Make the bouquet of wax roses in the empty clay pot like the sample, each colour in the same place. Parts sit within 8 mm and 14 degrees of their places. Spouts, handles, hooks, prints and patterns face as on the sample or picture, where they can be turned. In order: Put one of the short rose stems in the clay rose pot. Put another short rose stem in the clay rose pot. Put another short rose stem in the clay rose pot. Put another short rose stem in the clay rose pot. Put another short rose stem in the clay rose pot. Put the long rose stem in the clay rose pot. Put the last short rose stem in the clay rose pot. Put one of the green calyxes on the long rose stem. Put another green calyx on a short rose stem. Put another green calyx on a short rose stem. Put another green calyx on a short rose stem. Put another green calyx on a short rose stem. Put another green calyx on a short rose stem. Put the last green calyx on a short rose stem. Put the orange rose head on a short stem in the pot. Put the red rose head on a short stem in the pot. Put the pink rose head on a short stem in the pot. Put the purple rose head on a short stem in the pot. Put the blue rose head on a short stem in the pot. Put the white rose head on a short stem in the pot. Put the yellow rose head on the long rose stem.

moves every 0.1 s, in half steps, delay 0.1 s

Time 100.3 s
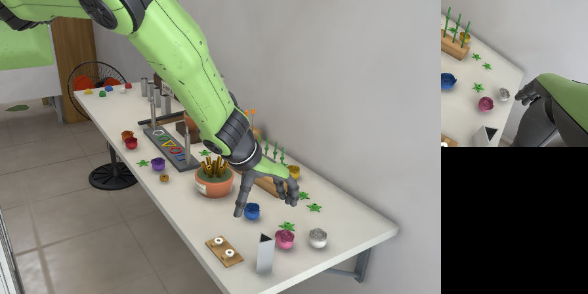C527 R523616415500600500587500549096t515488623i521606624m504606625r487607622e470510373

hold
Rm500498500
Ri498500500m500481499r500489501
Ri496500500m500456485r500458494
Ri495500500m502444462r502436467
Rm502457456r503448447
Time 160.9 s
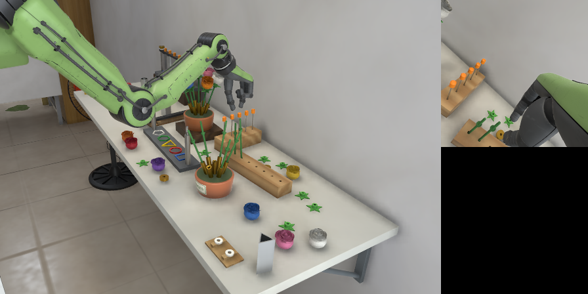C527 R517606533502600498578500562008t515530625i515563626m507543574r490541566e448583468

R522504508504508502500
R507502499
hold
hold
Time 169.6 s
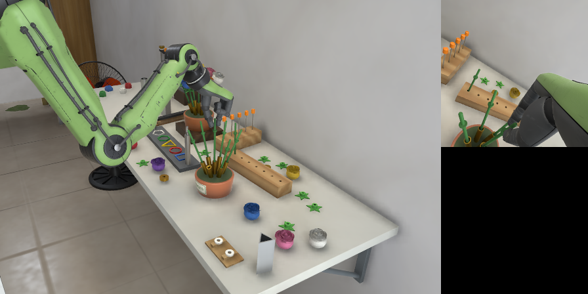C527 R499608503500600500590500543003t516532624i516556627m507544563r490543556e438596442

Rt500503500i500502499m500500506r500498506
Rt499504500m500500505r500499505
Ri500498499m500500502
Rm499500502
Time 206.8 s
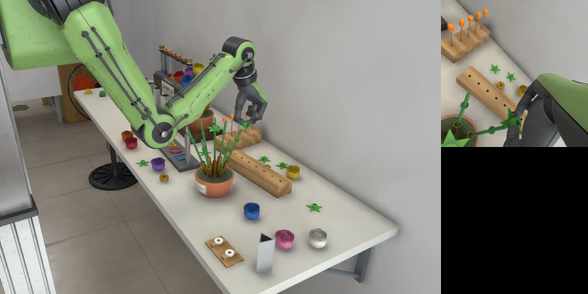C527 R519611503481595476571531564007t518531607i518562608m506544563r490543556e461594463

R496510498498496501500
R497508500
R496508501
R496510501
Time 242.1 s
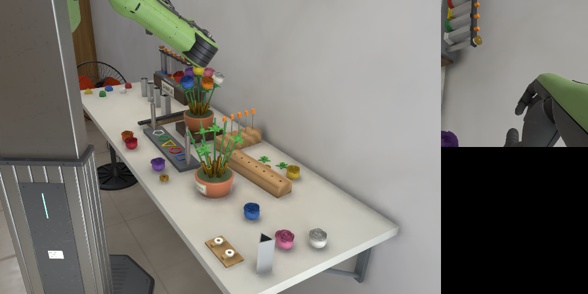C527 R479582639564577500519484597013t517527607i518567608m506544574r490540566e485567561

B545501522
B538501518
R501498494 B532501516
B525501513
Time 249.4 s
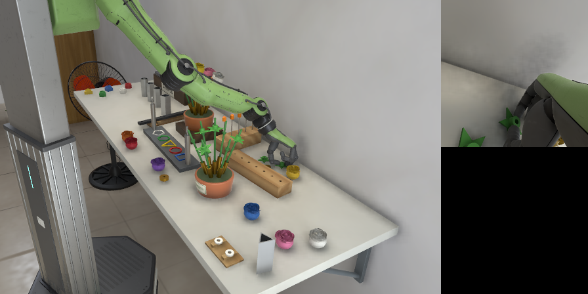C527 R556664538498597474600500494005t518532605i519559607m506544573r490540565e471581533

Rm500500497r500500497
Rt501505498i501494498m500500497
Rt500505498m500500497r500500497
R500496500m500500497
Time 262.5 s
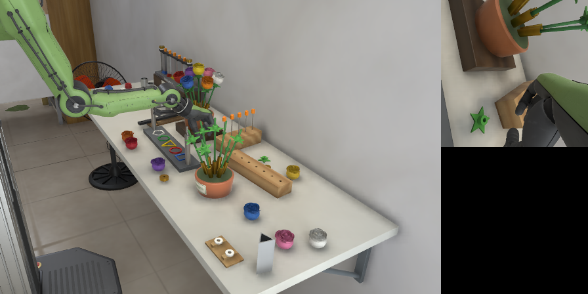C527 R492648560543586475551500586013t517527606i517567608m507544574r490540566e395598520

R491548507498498501500
R496546505
R500530503
hold
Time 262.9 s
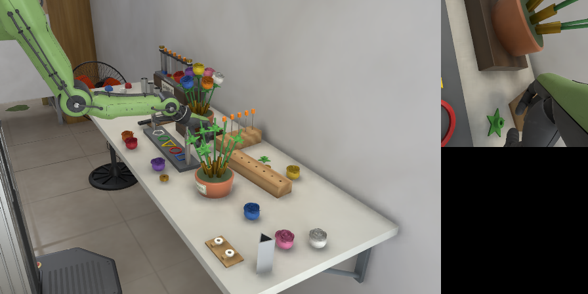C527 R490658561543587475550501587013t517527606i517567608m507544574r490540566e396598521

hold
R498500501
hold
R498506501
R500510500
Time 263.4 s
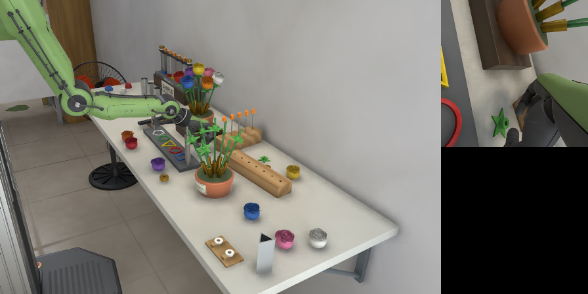C527 R490658561543587475550500587013t517527606i517567608m507544574r490540566e396598521

R500510500
R500510500
R500512500
R500510500
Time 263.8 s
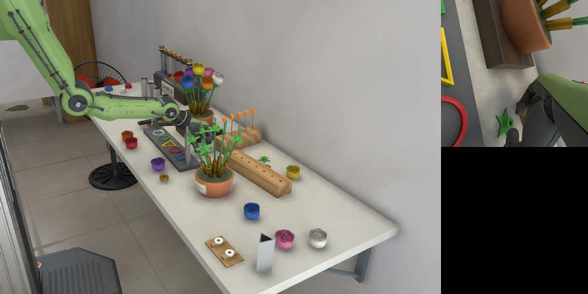C527 R490660561543587475550500587013t517527606i517567608m507544574r490540566e396598521

R500510500
R500512500
R500508500
hold
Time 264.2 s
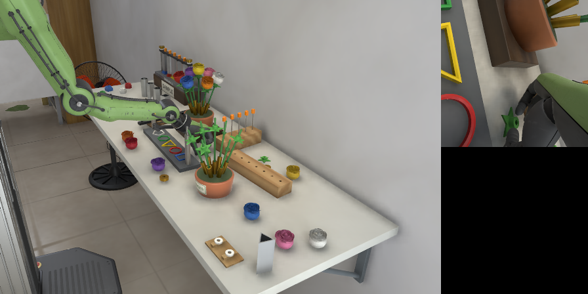C527 R490663561543587475550500586013t517527606i517567608m507544574r490540566e397597521

hold
hold
Rt500504500i500496500
Rt500505500i500495500
Ri500495500
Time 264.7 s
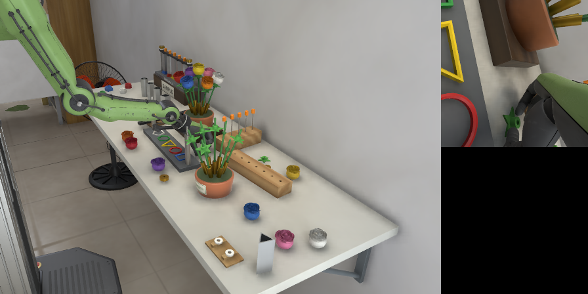C527 R490663561543587475550500586011t517529606i517565608m507544574r490540566e397597521

Ri501495500
Ri501495500
Rt500498500i500498499
R500502500t501501499i501497498m500500499r500500499
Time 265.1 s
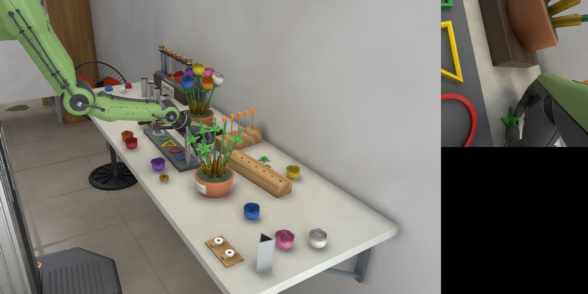C527 R490663561543587475550500586007t517531607i518561609m507544574r490540566e397597522

Rt501504497i501496496m500500497r500500497
Rt501505497
Rt501506498i501493498m500500497r500500497
Rt500504499i501493498m500500497r500500497
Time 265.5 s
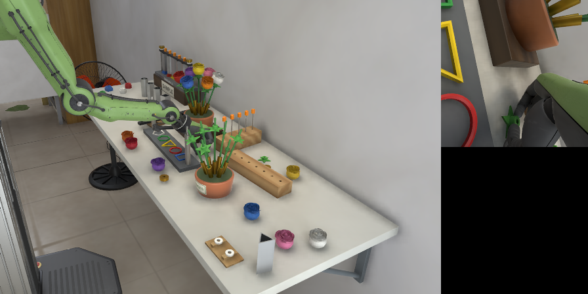C527 R490663561543587475550500586004t518533605i519560606m507544571r490540563e397597522

Ri500495499m500500497
Rm500500497r500500497
Ri501495498m500500497r500501497
Rm500500497
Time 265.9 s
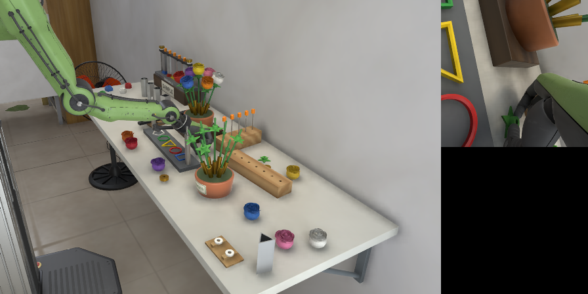C527 R490663561543587475550500586003t518533606i518559608m507544567r490541559e397597522

R500488500t500504498m500500497r500501498
R502466499i501494497m500500497r500501498
R504436489502504503500m500501498
R508410474503510508500m500501498r500501499
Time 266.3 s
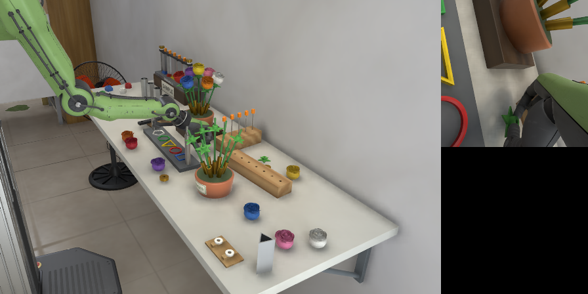C527 R490658561543587475550500586003t518534605i518559608m507544564r490542557e396598521

R515394458505518509500
R524388446507526512500
R532390440508532514500
R539394436508538514500
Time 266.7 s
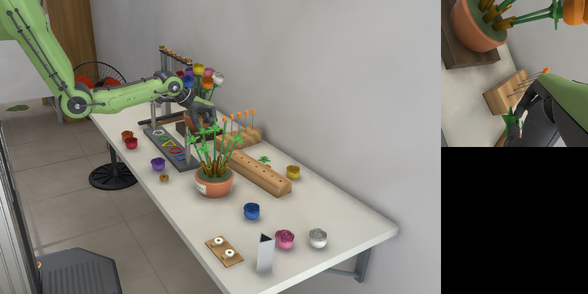C527 R494636551532591473563501578003t518534605i518559608m507545562r490543556e397598517

R550400433508542514500
R559406429508546514500
R561418419507550515500
R561430406504552515500
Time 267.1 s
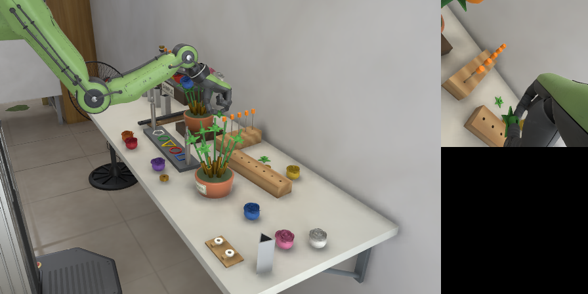C527 R504615537513595472584504554003t518534605i518559608m507545562r490543556e412592511

R557446395502556516500
R544462384501558517500
R528476377499558518500
R513490371498556517500
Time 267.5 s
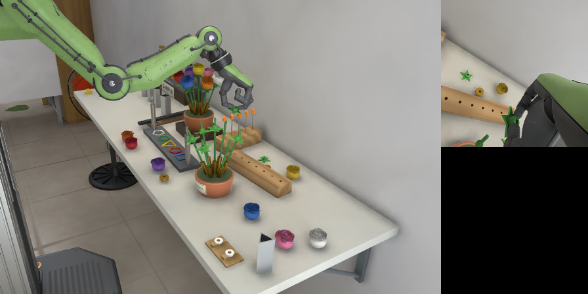C527 R514605515489596473598516515003t518534605i518559608m507545562r490543556e429580502

R498502374497554515500
R484512385495548516500
R477520412494538512500
R477526444496524508500
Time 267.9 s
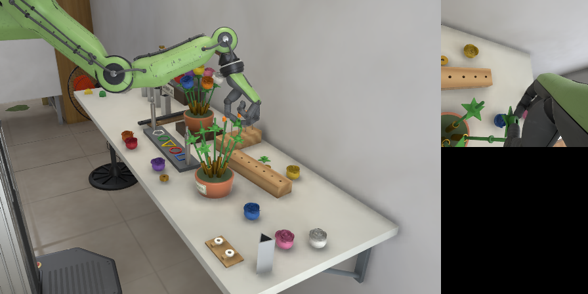C527 R512606488466592480592528474003t518534605i518559608m507545562r490543556e435571490

R485524474498512504500
R493512491498504501500
hold
hold
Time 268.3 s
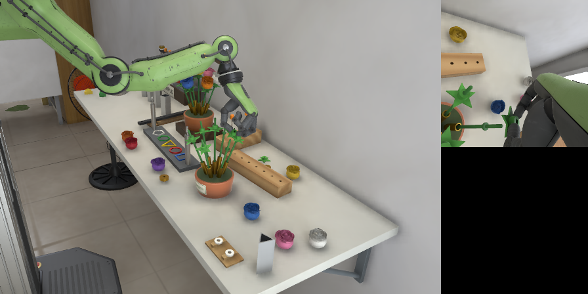C527 R510610484464591481590529469003t518534605i518559608m507545562r490543556e434572488

hold
R494502499499500496500
R492506499498500491500
R490510500498498491500
R493510501498498494500
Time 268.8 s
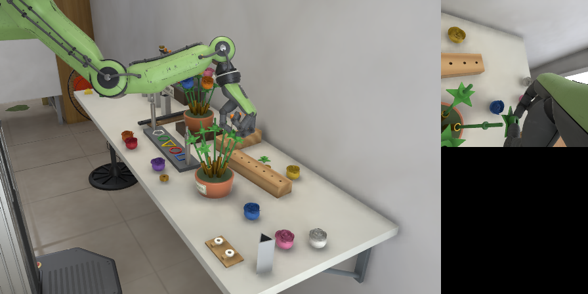C527 R509610484467592480591526469003t518534605i518559608m507545562r490543556e432574487

R496508501
hold
hold
R500500503
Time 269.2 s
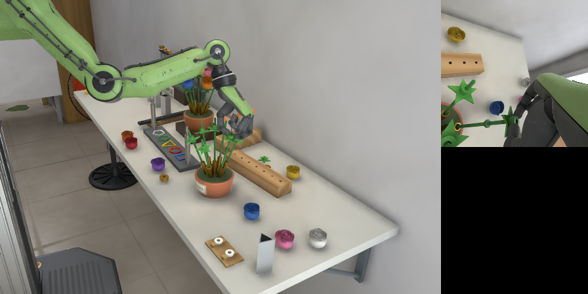C527 R508612484469593479592524470003t518534605i518559608m507545562r490543556e430576486

hold
hold
R501500502500500497500
R500504503
R498508504500500497500
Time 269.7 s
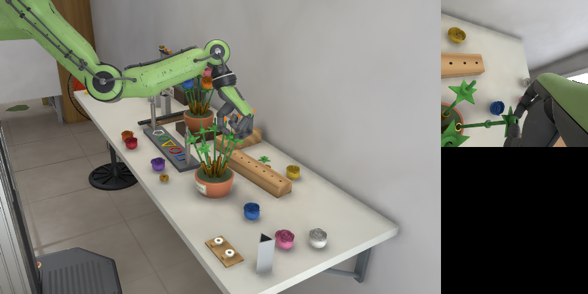C527 R508612484470593479592523470003t518534605i518559608m507545562r490543556e430576486

R498510504
R498510504500498500500
R498510504500498500500
R498510504
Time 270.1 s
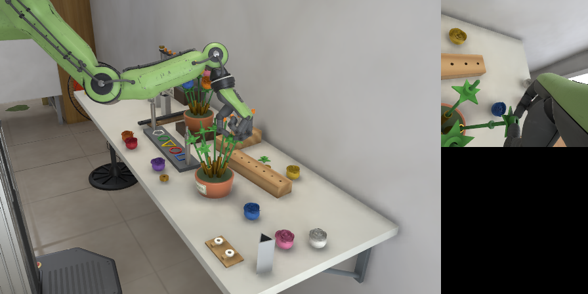C527 R508614485471593479593522470003t518534605i518559608m507545562r490543556e429577486

R498510504500498500500
R498510504
R496508505
R496508505502498499500
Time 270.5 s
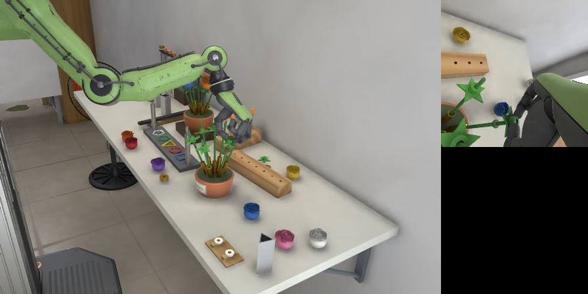C527 R508616486471593479593522471003t518534605i518559608m507545562r490543556e428578486

R498510504
R498510504
R498510504500498500500
R498510504
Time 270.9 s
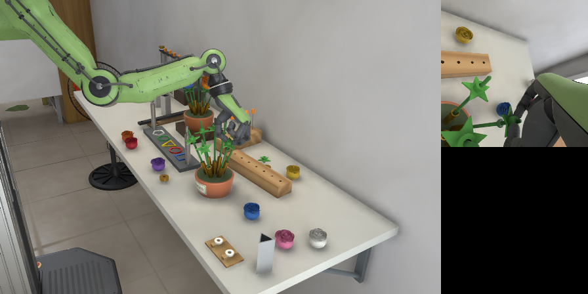C527 R507618487472594479594522472003t518534605i518559608m507545562r490543556e427579486

R498510504500498497500
R496510505
R496508505500498500500
R498506504500498500500
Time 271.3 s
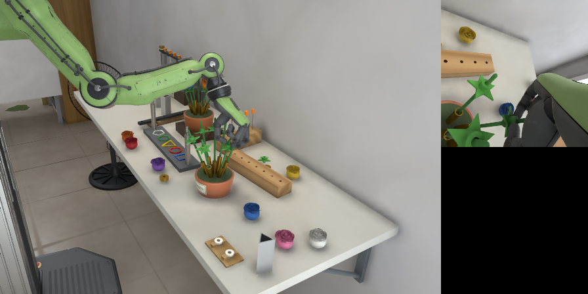C527 R507621488473594479594521474003t518534605i518559608m507545562r490543556e425580486

hold
hold
Rt499502499i501495497
Rt500501500i501498499
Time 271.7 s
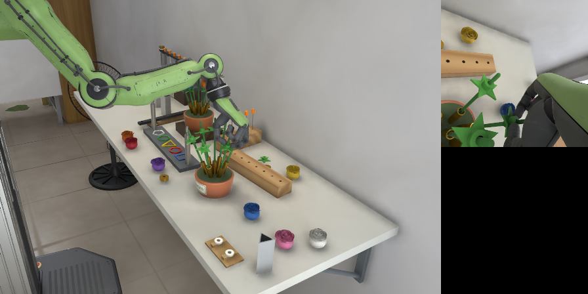C527 R507621488474594479594521475003t518534606i518559608m507545562r490543556e425580486

Rt500499500i500501500
Rt500497501i499502500
Rt500496500i499503500
Rt500496500i499504500
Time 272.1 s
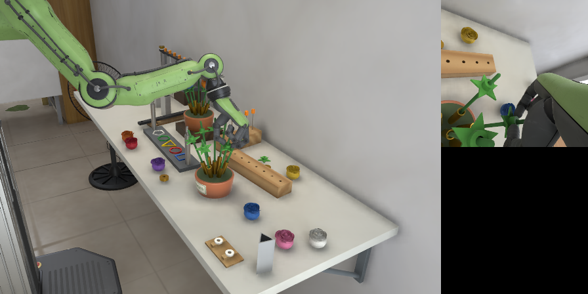C527 R507621488474594479594521475007t518531606i518561608m507545562r490543556e425580486

Rt500497500i500505500m500498504r500498504
Ri500504500m500497506r500499505
Rm500499508r500499505
Rm500500508r500499506
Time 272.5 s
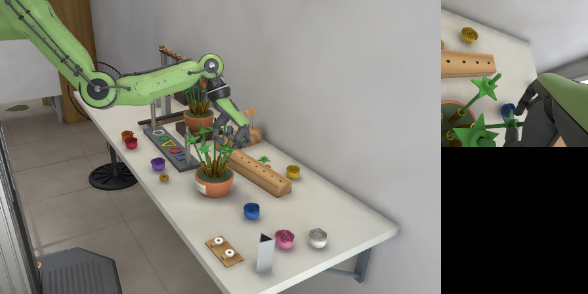C527 R507621488474594479594521475011t518528606i518566608m507543565r490541560e425580486

R499504498m499502512r500499505
Rm499502511
hold
Rm500502506r500500501
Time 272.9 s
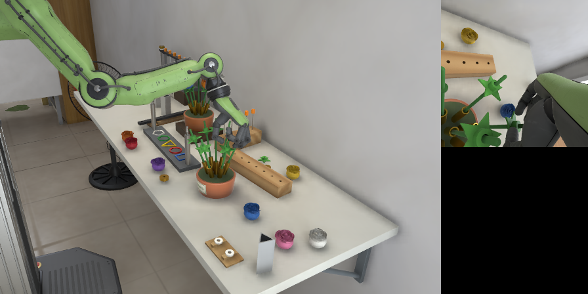C527 R506621488473594479594521475012t518528606i518567608m506544577r490540565e425581486

Rm500501504
Rm500500502
Rm500498498
Rm500497496
